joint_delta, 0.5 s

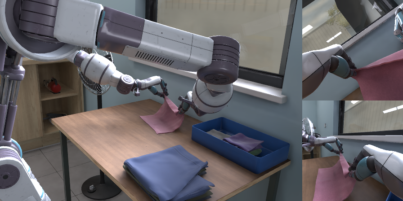R joints 90 32 -116 80 56 18 53, 756 47 115, 2 66 -75, 73 51 46, 0, tips 20 45 154, 31 62 155, 6 63 154. L joints 72 54 -93 96 137 42 -62, 810 261 136, 71 -6 -70, -69 14 -71, 0, tips 21 -47 155, 30 -64 155, 5 -62 155. Torso joints 537. Base. Camera -205 -988 619, 56 77 -31, 81 -59 2

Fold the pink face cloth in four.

R481504517506503491479500t503515496i499491497m500497498 L484510500510480508511500t502481494i500509497m501505498 B500500500
